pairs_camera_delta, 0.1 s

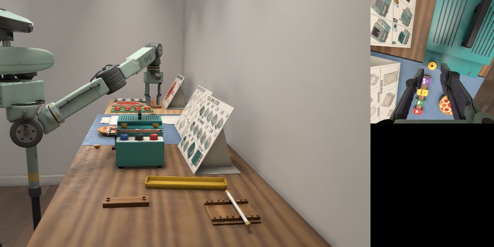R -157 -107 1740, -3 98 20, -93 5 -37, 38. Base. Camera 473, 2 -98 -20

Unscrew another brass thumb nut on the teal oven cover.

position x=+0 y=+13 z=+3 rotation rx=+0.3 ry=+9.3 rz=+1.8 | base forward=+0 left=+0 turn_left=+0.0
